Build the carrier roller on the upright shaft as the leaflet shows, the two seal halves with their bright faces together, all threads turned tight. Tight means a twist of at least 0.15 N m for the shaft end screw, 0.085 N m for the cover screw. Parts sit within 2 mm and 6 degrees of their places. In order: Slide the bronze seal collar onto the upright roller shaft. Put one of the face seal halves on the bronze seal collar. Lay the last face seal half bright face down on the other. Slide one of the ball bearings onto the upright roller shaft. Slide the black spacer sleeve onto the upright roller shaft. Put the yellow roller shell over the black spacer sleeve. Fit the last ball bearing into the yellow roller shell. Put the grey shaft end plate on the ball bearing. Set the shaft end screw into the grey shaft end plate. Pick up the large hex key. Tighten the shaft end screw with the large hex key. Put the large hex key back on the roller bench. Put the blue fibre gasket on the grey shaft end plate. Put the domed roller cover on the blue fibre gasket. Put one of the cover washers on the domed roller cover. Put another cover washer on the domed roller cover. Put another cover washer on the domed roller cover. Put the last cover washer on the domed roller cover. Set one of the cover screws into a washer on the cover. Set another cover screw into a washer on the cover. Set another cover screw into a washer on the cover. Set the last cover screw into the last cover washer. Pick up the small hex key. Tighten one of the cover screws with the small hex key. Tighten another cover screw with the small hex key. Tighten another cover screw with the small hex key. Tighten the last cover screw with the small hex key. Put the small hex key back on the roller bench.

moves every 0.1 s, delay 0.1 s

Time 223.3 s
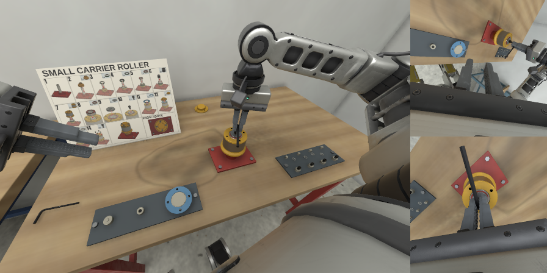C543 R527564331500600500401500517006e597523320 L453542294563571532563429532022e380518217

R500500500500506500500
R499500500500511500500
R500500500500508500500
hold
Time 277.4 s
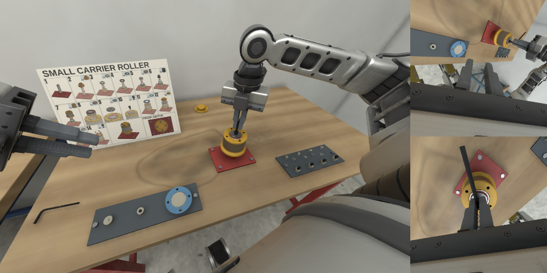C543 R529565335500600500587500450006e598523319 L453542294563571532563429532022e380517217

R501500499500523500500
R501500499500520500500
R501500499500519500500
R501500499500517500500
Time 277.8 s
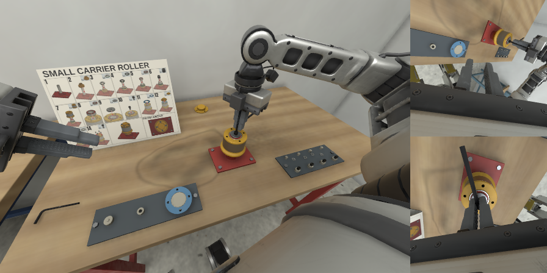C543 R529565335500600500566500425006e598523319 L453542294563571532563429532022e380517217

R500500500500511500500
R500500500
hold
hold
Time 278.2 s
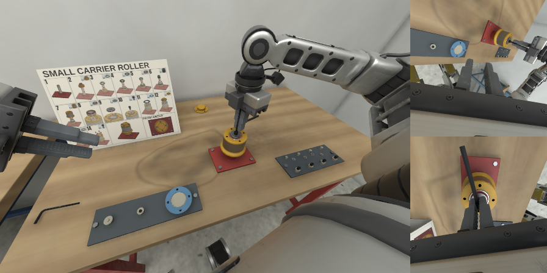C543 R529565335500600500555500417006e598523318 L453542294563571532563429532022e380517217

R500500500500505500500
R500500500500510500500
R500500500500508500500
R500500500
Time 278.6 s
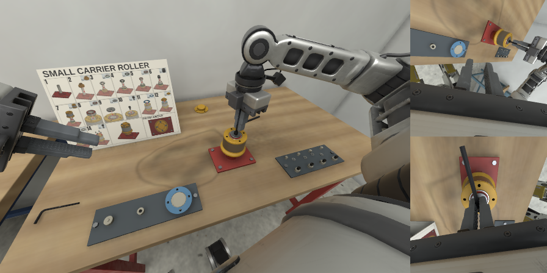C543 R530565335500600499548499412006e598523319 L453542294563571532563429532022e380517217

hold
hold
R500500500500506500500
R500500500500511500500
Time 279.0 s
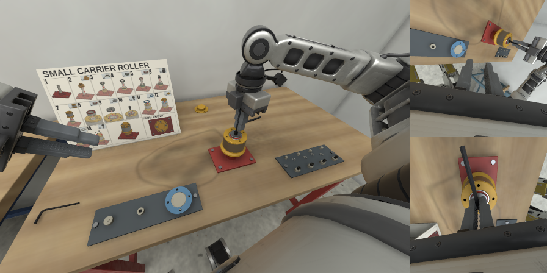C543 R530565334500600499544499410006e599523318 L453542294563571532563429532022e380517217

R500500500500508500500
R500500500
hold
hold
R500500500500506500500
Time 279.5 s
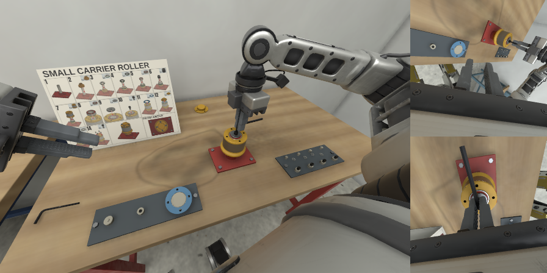C543 R530565334500600499538499407006e599523318 L453542294563571532563429532022e380517217

R500500499500511500500
R500500500501509500500
R500500500
R500500500500500500500
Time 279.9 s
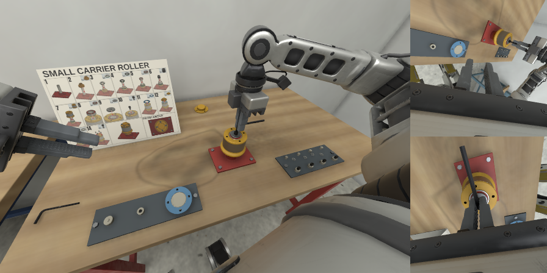C543 R530565334500600500527500404006e599523318 L453542294563571532563429532022e380517217

hold
R500500500500501500500
R500500500500506500500
R500500500500510500500
R500500500500508500500
